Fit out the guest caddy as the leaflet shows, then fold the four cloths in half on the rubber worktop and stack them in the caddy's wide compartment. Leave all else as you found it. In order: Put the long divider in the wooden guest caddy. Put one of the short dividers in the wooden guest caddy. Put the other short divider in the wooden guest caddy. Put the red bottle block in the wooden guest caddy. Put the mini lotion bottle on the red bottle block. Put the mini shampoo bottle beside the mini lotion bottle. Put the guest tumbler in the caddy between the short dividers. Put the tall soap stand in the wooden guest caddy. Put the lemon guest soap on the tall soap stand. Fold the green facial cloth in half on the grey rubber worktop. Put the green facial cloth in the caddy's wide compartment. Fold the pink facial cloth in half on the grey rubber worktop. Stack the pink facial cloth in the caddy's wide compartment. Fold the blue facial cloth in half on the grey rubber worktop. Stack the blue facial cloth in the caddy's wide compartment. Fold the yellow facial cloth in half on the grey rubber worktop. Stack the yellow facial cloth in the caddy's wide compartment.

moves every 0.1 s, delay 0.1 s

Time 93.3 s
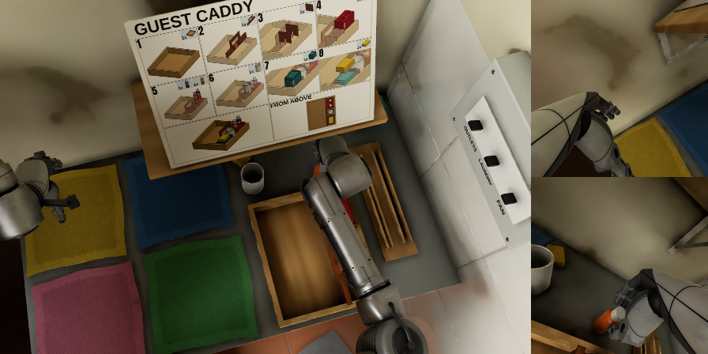C570 R537787362500600500488500599031t515527634i525575635m507574635r489574631e559738250 L392747331500600500532500405104t509510633i525388635m506387635r489387631e343654254

Rt502510500i500489500m500490500r500493500
R499498498t500501500i499500500m500499500
Rt500506498i499499499m500499499r500497500
Rt501513495i499496498m500498498
Rt501515495i499493498m500496498
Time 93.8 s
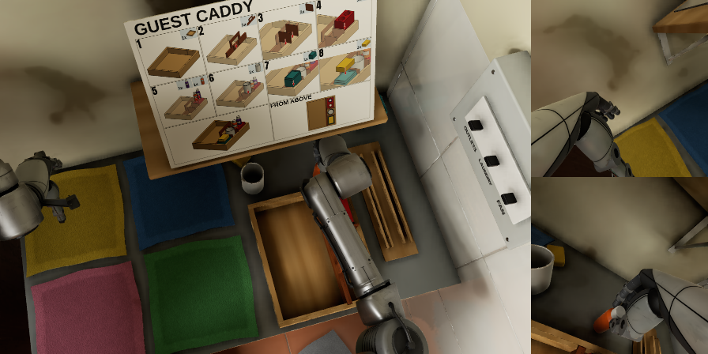C570 R537787362500600500488500599016t516536633i525568635m507568635r489565631e559738250 L392747331500600500532500405104t509510633i525388635m506387635r489387631e343654254

Rt501513496i499491498m499494498
Rt500511497r500499500
Rt500512497
Rt500507498i500495498m500496498
R500498499t500508498m500497499
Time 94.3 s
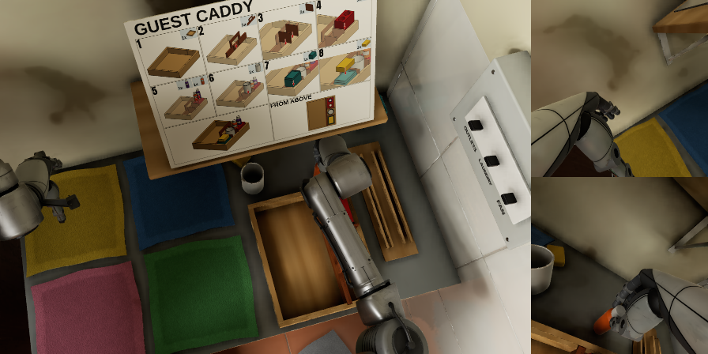C570 R537787362500600500488500599014t516536633i524567635m506567635r489563631e559738250 L392747331500600500532500405104t509510633i525388635m506387635r489387631e343654254

R501493499t500508498
R502487499t500509498i499495499m500496499r500499500
R504481498t500509498
R506477498t500509498i499494499
R510476498500502500500t500511497i499493498m500495498r500499500
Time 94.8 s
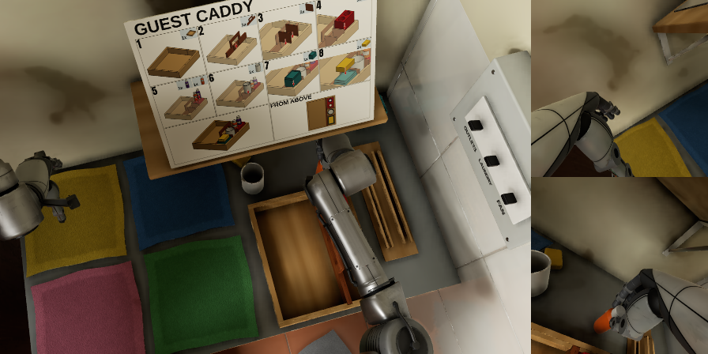C570 R540780362500600500488500599014t516536634i525567635m506567635r489562631e561734250 L392747331500600500532500405104t509510633i525388635m506387635r489387631e343654254

R514478497500504500500t500513496i499492498m500494498
R518479496500505500500t500515495i499492497
R519481494500505500500t500514495
R517484492500505500500t500515495i499491497m500493497r500499500
R514486489500506500500t500515495
